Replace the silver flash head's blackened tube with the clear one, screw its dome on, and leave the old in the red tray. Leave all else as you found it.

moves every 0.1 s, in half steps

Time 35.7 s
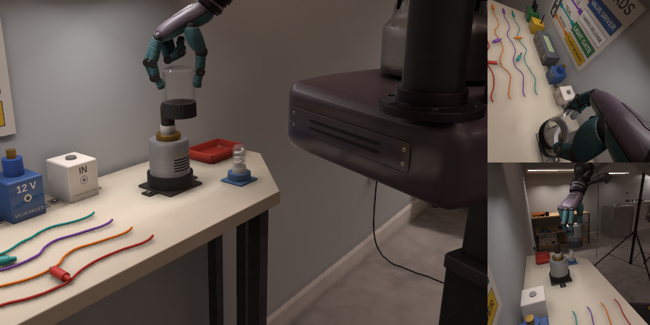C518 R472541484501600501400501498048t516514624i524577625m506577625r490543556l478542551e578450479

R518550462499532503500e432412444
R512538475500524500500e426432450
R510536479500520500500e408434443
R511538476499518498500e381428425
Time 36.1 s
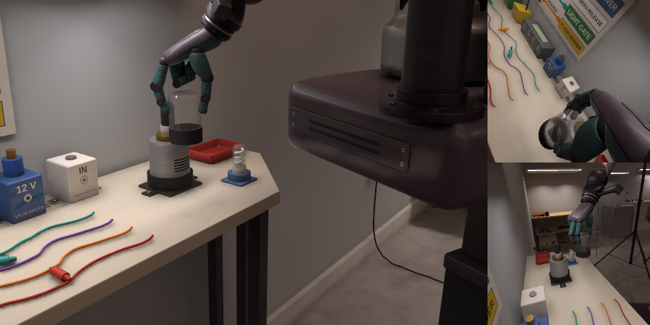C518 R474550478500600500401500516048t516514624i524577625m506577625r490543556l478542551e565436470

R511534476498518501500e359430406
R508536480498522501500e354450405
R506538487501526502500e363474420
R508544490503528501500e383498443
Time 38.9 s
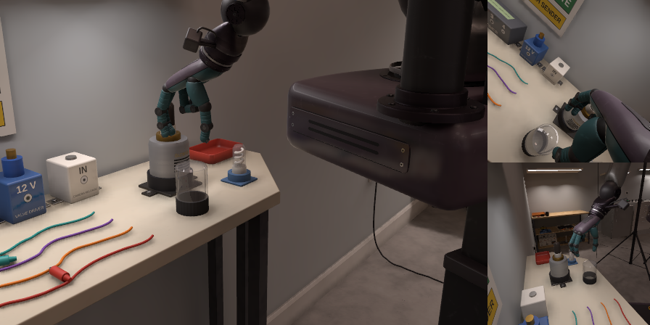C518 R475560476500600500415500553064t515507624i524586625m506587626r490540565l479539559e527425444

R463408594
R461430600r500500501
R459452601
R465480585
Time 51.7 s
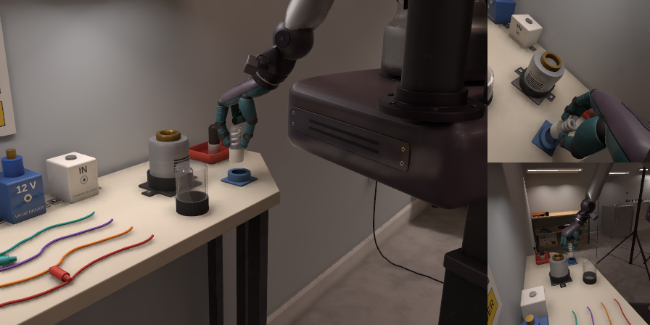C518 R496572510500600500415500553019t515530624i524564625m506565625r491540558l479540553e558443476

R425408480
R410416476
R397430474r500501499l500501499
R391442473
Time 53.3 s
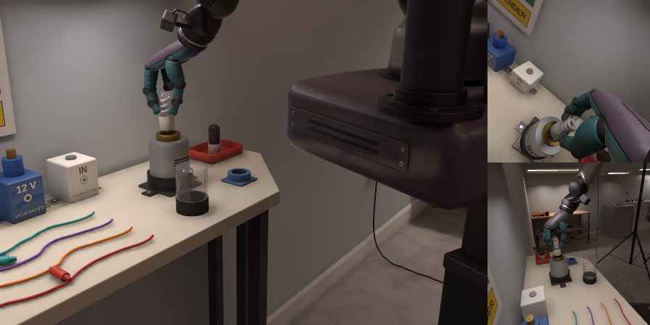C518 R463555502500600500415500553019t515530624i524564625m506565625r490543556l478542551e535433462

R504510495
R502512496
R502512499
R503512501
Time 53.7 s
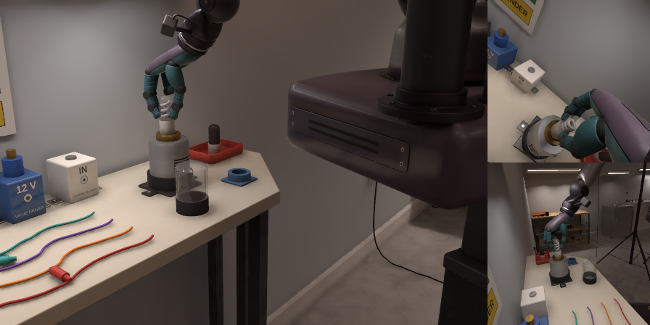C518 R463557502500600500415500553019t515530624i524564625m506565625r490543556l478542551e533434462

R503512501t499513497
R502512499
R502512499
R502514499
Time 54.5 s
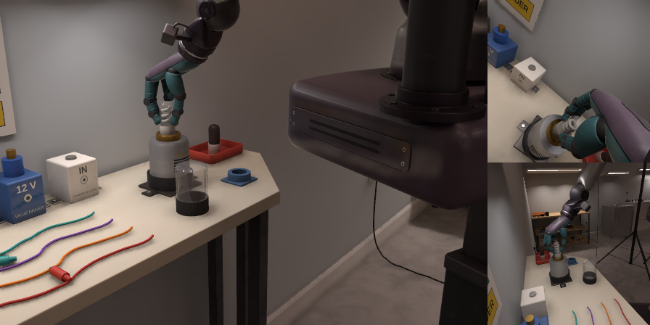C518 R463560502500600500415499553018t513530624i523563625m506564624r490543556l478542551e531436464

R503528498t504521493
R502498499m500491497
R503496498499500498500
hold
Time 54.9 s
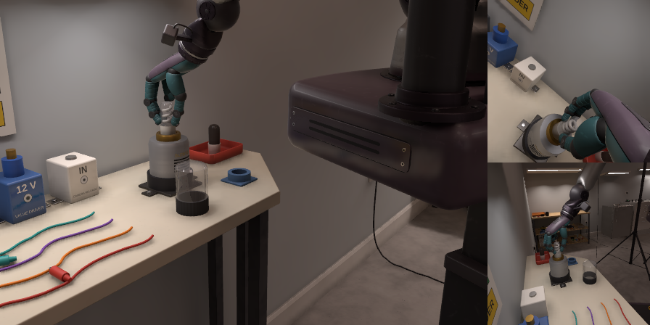C518 R463560502500600500415500553018t513529624i523562624m506563624r490543556l478542551e531436463

hold
hold
hold
R503496498
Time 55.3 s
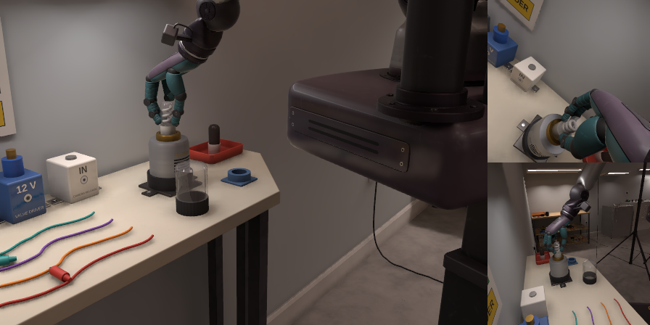C518 R463560502500600500415500553018t513529624i523562624m506563624r490543556l478542551e531436463

R503494498
Rt503518495i499494499m500492498
Rt503520494i499493498m500491497
R501494497t503521493i499492498m500490496
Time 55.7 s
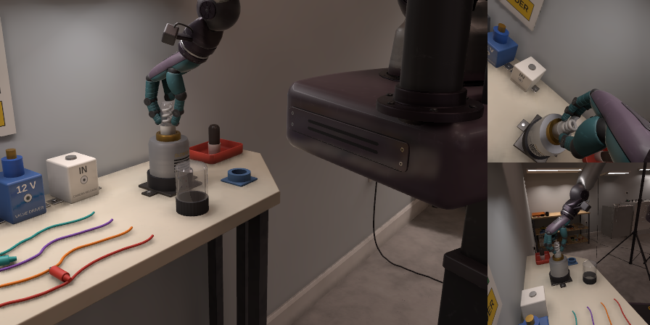C518 R463560502500600500415500553019t514530624i524563625m506564624r490543556l478542551e531436463

hold
hold
R501496497t502511497i499496499m500495498
R501498497500498500500t500501500i500501500m500500501
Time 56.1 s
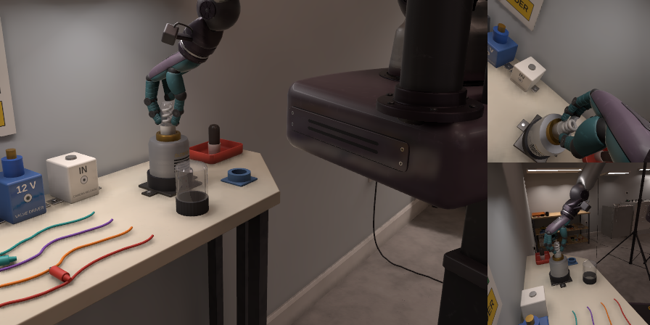C518 R463560502500600500415500553018t514530624i524562625m506564624r490543556l478542551e531436463

Rt500498500i500502500m500502500
Rt500496500i500504500m500504500
R502496499t501489499i500511500m500511499r500499502l500499501
R503492501t502477500i500522501m500524500r500496503l501497503
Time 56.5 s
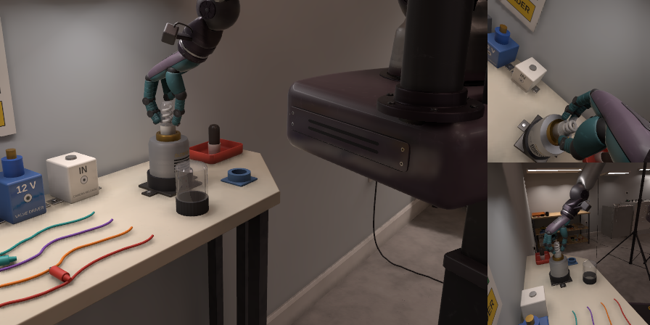C518 R463560502500600500415500552025t513526624i524566625m506567625r490543556l478542551e532436463

R503476501t501475500i500525501m500525501r500498506l501498505
R503458498500502500500t501482500m500517501r500499504
R504434495t500492500r500500503l500500502
R508420490r500501504l500500503
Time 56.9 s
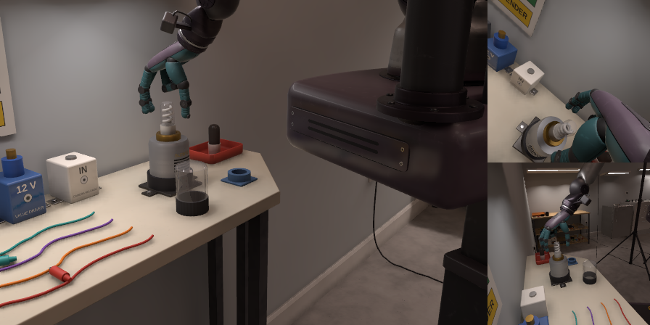C518 R463554501500600500415500552077t515500624i524592626m506593626r490540561l479539556e535433461

R516426470i500501500
R527448446l500500503
R538484420r500500502
R543518405
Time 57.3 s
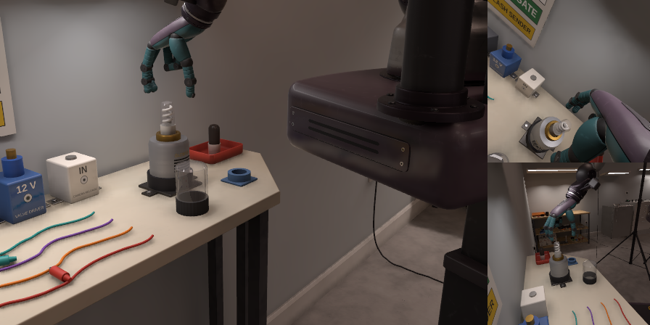C518 R466544496500600501415500553078t514500625i524593626m506593626r490541565l478539559e540425452

R543552402r500499501
R540572409
R536582424
R531582441
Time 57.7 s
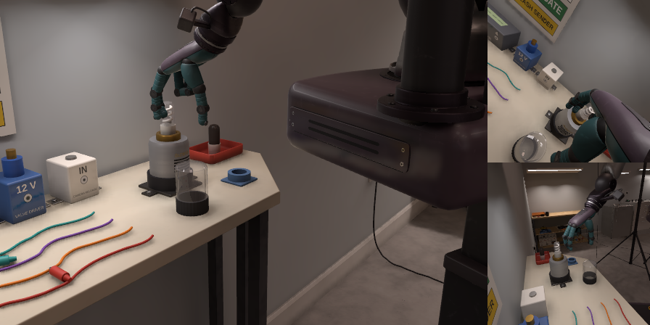C518 R473555478500600500415500553078t515500625i524593626m506593626r490540566l478539559e530424444

R525572457
R516556470
R511532483
R506514491
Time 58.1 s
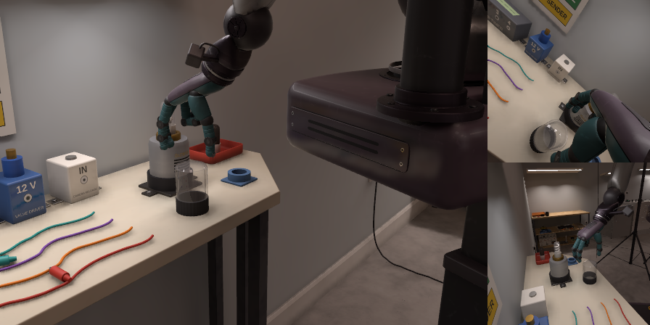C518 R476565472500600500415500553078t515500625i524593626m506593626r490540566l478539559e521429446

hold
hold
hold
hold
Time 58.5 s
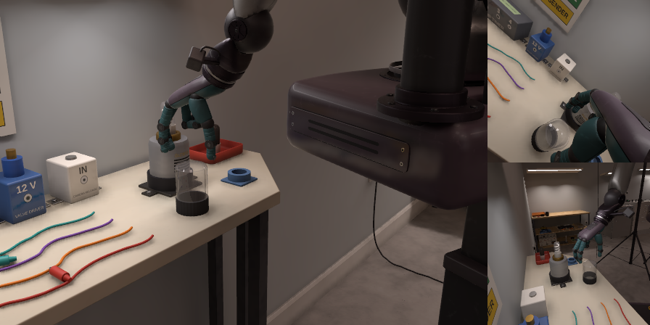C518 R476566472500600500415500553078t515500625i524593626m506593626r490540566l478539559e520430446

hold
R503498501
hold
hold
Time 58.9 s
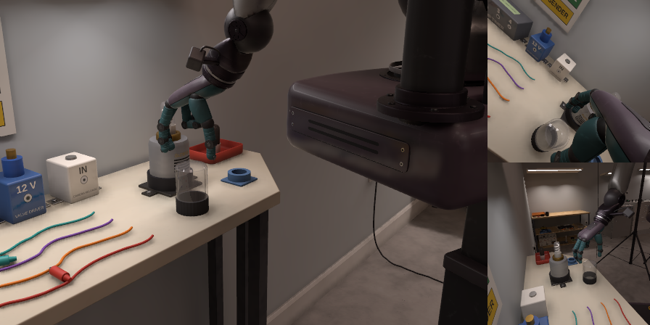C518 R476566472500600500415500553078t515500625i524593626m506593626r490540566l478539559e520430446

R504500499
hold
hold
hold
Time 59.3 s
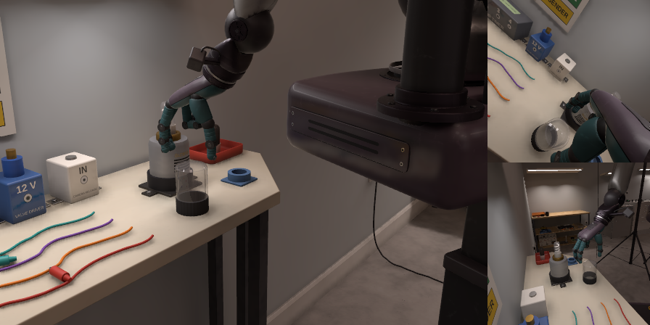C518 R476566472500600500415500553078t515500625i524593626m506593626r490540566l478539559e520430446

R504514499t500504500i500497500m500495500
R504532499
R504550499m500496500
R504558499t500503500i499500500
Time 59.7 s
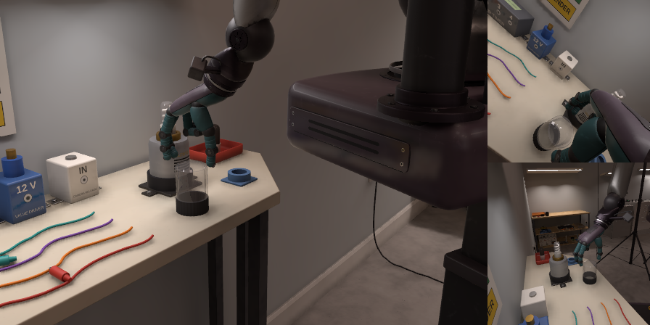C518 R476571472500600500415500553071t515503625i524590626m506589626r490540566l478539559e517433449

R504554499t501516500i499493500m500493499r500500498l501500499
R504544499t500504500i500499500m500497500r499500500l501500500
R503526501t501515499i500492500m500493499r500500498l501500499
Rt500492499i501502499m500504500r500500501l500500501
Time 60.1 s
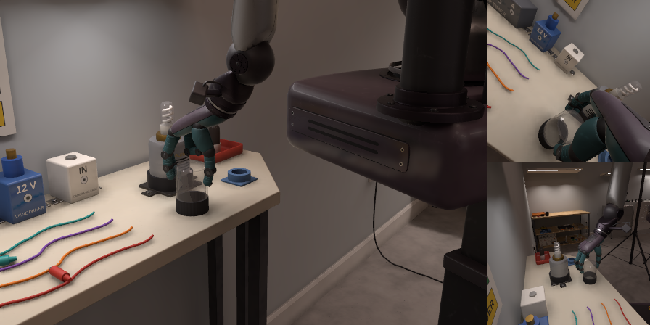C518 R477579472500600500415500553058t515512625i523587626m506584625r490540565l479539559e511440453

hold
Rt500488500
Rt500496500i500502500
Rt500507500i500494500m500495500
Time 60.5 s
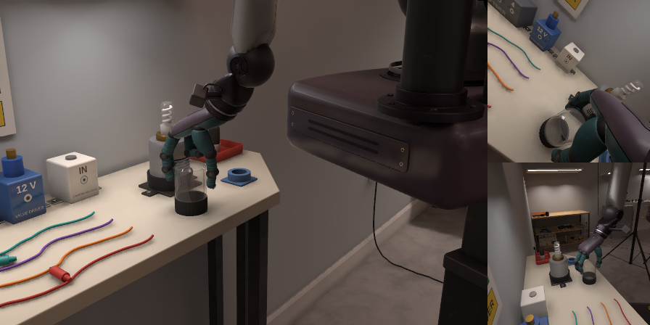C518 R477579472500600500415500553069t515504624i524588625m506588625r490540566l479539559e511441453

Rt500506500
Rt500506500i500494500m500495500
Rt500505500i500494500m500495500
Rm500495500
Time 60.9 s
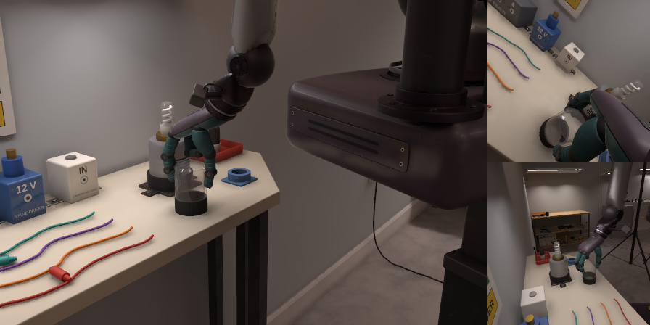C518 R477579472500600500415500553056t515511624i524582625m506582625r490540566l479539559e511441453

Rt500504500i499500500m500495500
Rt500499500i499500500m500500501
Rt501516498i499492499m500494498r500500499l500500499
Rt502531493i499484498m500485496r500500497l500500497
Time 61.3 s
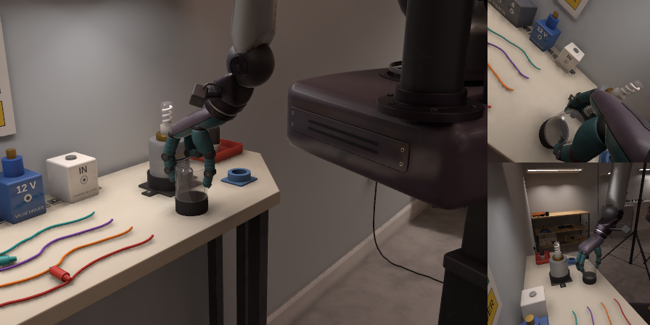C518 R477579472500600500415500553052t515513624i523580625m506580626r490540566l479539559e511441453

Rt503542487i499478496m499479493l501500497
R503494498r500500497
R502474499t504542486i498476495m499478493r500500497l501501498
R502450499500498500500l501501498
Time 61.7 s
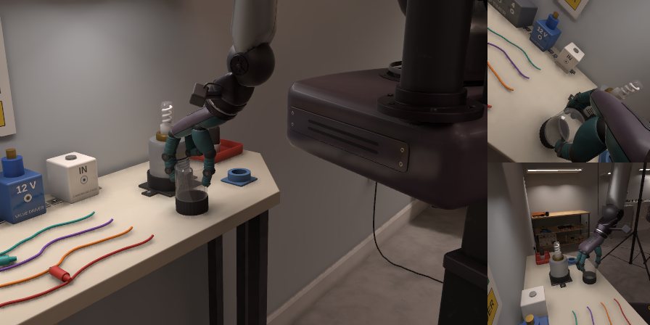C518 R477578472500600500415500553048t515516624i524579625m506579625r490540562l479539556e512440453

R499418503498482501500r500500497l500500498
R501398504498466501500m500479494r500500497l500500498
R500402512500462500500
R500420514500466500500r500501497l500501498e615460518
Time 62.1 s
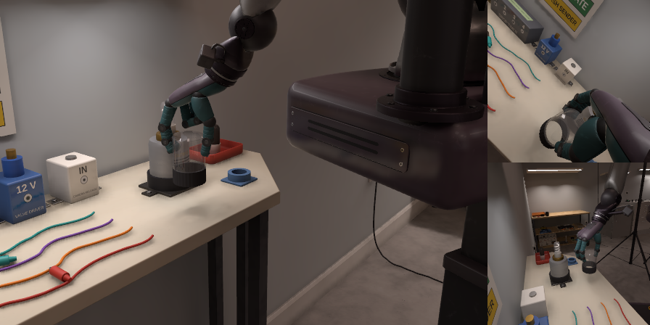C518 R476563472500600500408500540048t515515624i524578625m506578625r490540559l479540553e529429452

R497436514500472500500e605482529
R496444512500474500500e618500549
R497450514500476500500i497477495r499501499l500501499
R494450520500476500500
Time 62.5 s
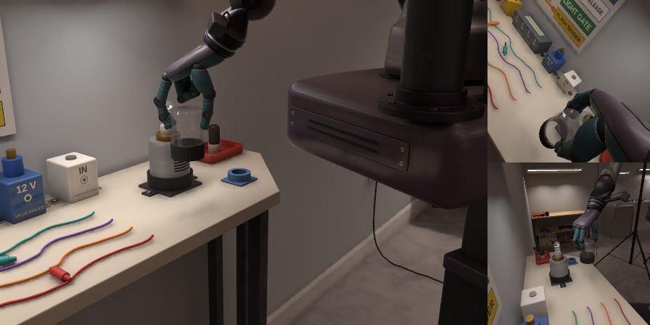C518 R475555474501600500403501526048t515515624i524578625m506578625r490541557l479541552e548427458

R490448525501476502500
R490444528501476502500t505542486r500502499
R490444525499476503500e608584565
R484440537499470503500e585598564
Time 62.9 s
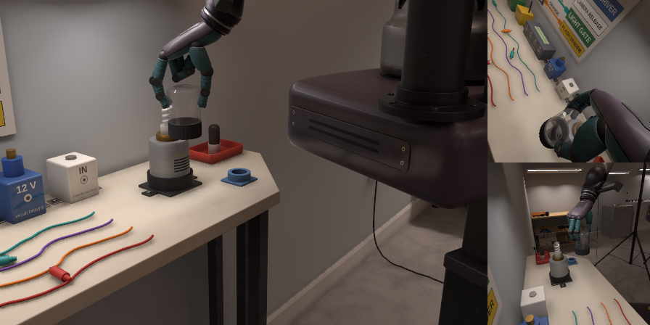C518 R474545479501600500400501510048t515515624i523578625m506578625r490543556l478542551e572441473

R473430556498458501500e566620571
R462430580500450500500e533638579
R457442595500446500500
R460474591498448501500
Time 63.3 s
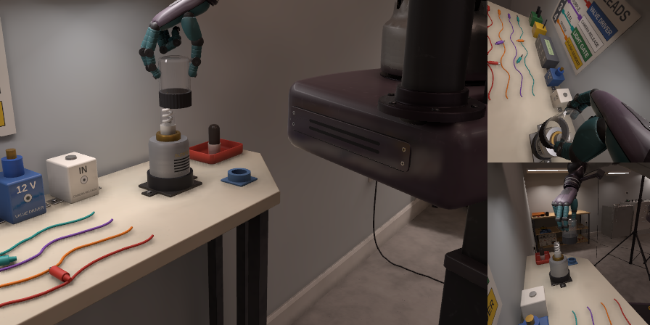C518 R468534492500600501401500483048t516515624i523578625m506578625r490543556l478542551e579462486

R466508575498450501500
R477534549500440500500
R489546524502418499500
R497550507500398500500e408592527
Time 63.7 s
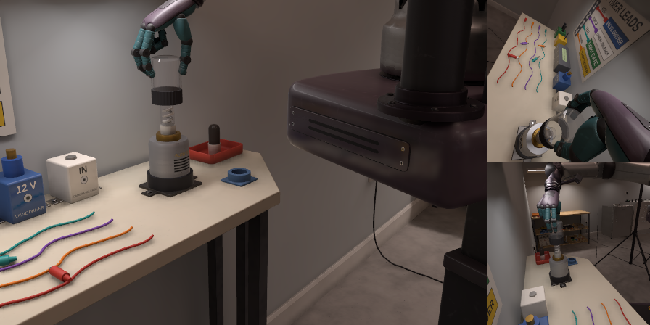C518 R463537502500600500414500449048t516515624i523578625m506578625r490543556l478542551e569479494

R500550500500382500500e391586517
R501548497500382500500
R499544496500390500500
R502536496500408500500
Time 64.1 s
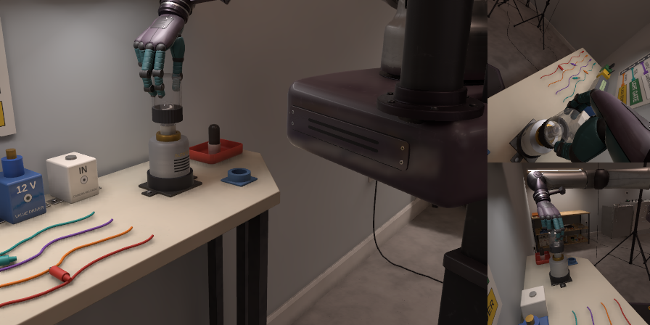C518 R463546503500600500465499406048t516515624i523578625m506578625r490543556l478542551e550491496

R502526496500432500500
R503514498502456499500
R502506499
hold
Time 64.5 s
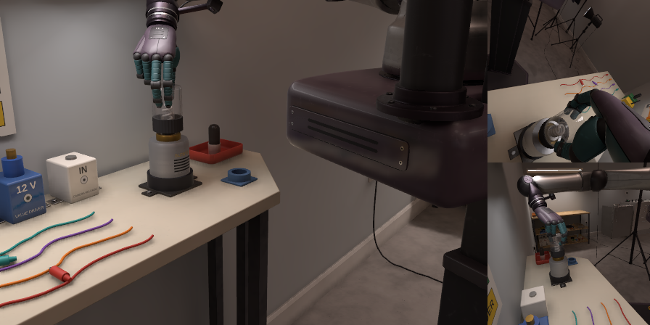C518 R463550502500600499497499400048t516515624i523578625m506578625r490543556l478542551e540493494

Rt503542486
hold
hold
hold
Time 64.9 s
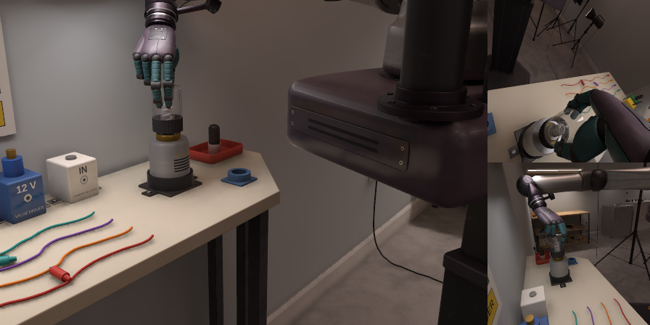C518 R463550502500600500498500400048t516515624i523578625m506578625r490543556l478542551e540493494

R502502499
R502506499
R502510499
R502510499
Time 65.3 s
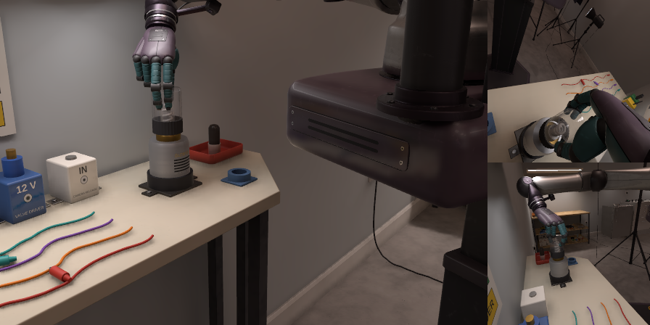C518 R463551502500600500497500400048t516515624i523578625m506578625r490543556l478542551e540493494

R502512499
R502512499
R502514499
R502512499
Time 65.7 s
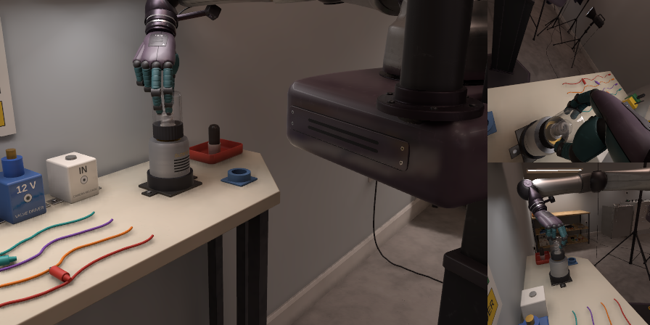C518 R463553502500600500497500400048t516516624i524579625m506578625r490543556l478542551e540494494

R502498499
hold
hold
hold
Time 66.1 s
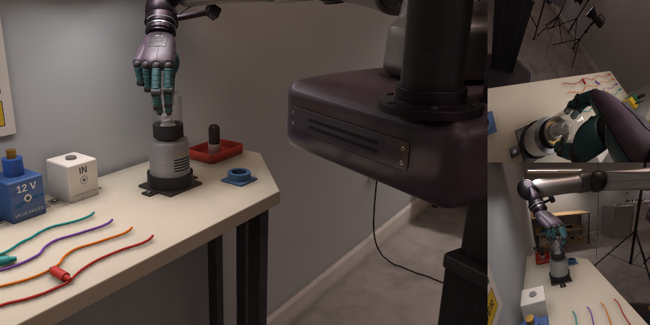C518 R463553502500600500497500400048t516516624i524579625m506578625r490543556l478542551e540494494

hold
hold
R502500499500516500500
R502500499500536500500
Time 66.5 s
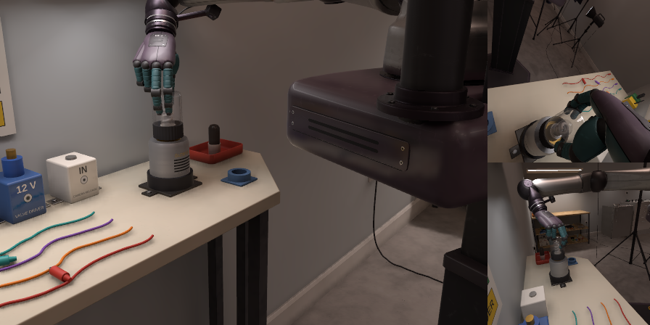C518 R463553502500600500497500400048t516516624i524579625m506578625r490543556l478542551e540494494

R503502501500570500500
R503504501501600502500t502542486i498476494m500480494e610498514
R503504501501622502500
R503502501499632503500
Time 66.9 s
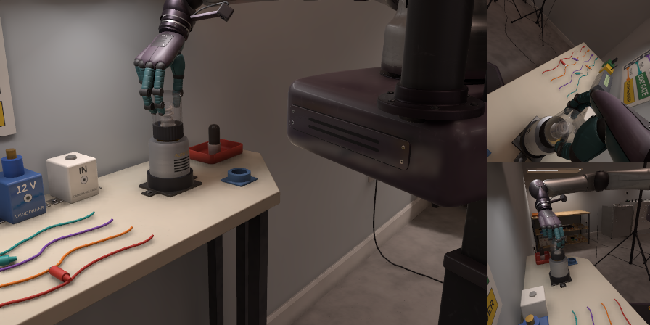C518 R463553502501600501447501415048t515516624i524578625m506578625r490543556l478542551e556492496

R501502502499634503500
R503504501499632503500e586404477
R503504501501622502500
R503504501501610502500
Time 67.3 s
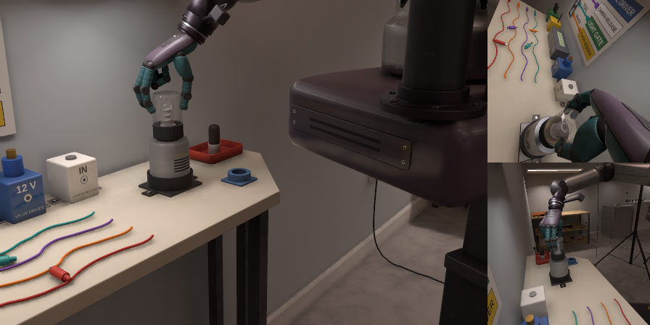C518 R463554502501600500403501477048t515515624i524578625m506578625r490543556l478542551e571477493

R502504499501596502500
R502504499501576502500
R503504501501560502500
R503504501500550500500e394392419
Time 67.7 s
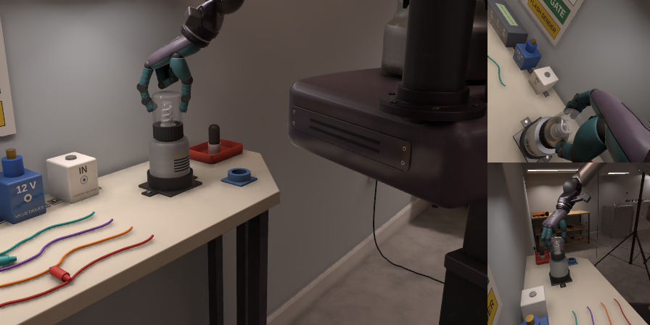C518 R463554502500600500404500526048t513515624i524578625m506578625r490543556l478542551e560450482

R504506499500548500500t506543486i497477495
R504506499502546499500
R506506501502546499500
R506504501502546499500e349450372
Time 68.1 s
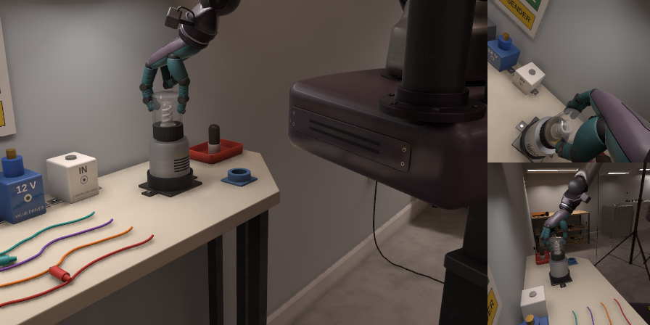C518 R463554502500600500414500551048t513515624i524578625m506578625r490543556l478542551e538434464

R506504501500546500500
R506504501502546499500
R506504501502546499500
R506504501502546499500
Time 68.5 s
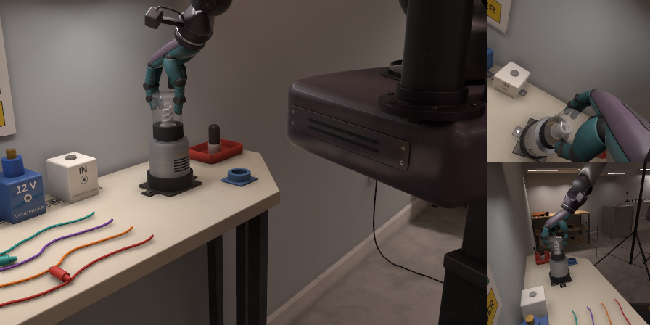C518 R463554502499600499429500570048t514515624i524578625m506578625r490543556l478542551e519430446

R506504501501558497500
R506504501501576497500e401532386
R504504499501594497500
R504504499503610498500e406556394
